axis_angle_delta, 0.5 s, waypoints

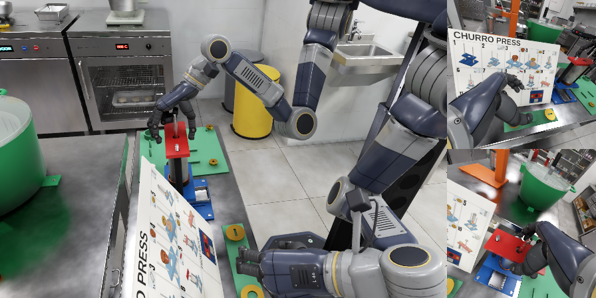R 529 -39 237, -1 25 -97, 100 2 0, 66, tips 15 6 124, 23 87 125, 6 87 125, -10 41 65, -22 40 58. L 387 287 191, 7 -74 -67, -100 -9 0, 59, tips 15 -9 124, 23 -84 125, 6 -84 125, -10 -41 66, -21 -39 60. Base. Camera 532 580 643, -17 -79 -59, -98 18 4

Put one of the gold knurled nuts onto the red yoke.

right position: -0.4 -2.2 4.2; rotation: -0.38 -0.07 -0.92 1.4; gripper: 6.5; thumb: 0.0 0.0 0.0; index: 0.0 0.0 0.0; middle: 0.0 0.1 0.0; ring: 0.0 -0.1 0.1; little: 0.1 0.0 0.1
left position: 0.0 0.0 0.0; gripper: 5.9; thumb: 0.0 0.1 0.0; index: 0.0 0.0 0.0; middle: 0.0 -0.1 0.0; ring: 0.0 0.0 0.0; little: 0.0 0.0 0.0
base: 0.0 0.0 0.0
